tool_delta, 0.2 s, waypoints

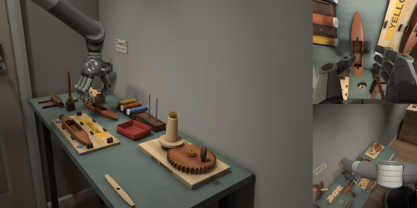R -261 376 1113, -3 100 -4, -72 -5 -69, 54, tips 0 -40 176, 30 37 178, 0 37 178, -30 37 178. Camera 454, 1 34 94, 100 -3 0

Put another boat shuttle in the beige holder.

R486480507501499499501t500500500i500500500m500500500
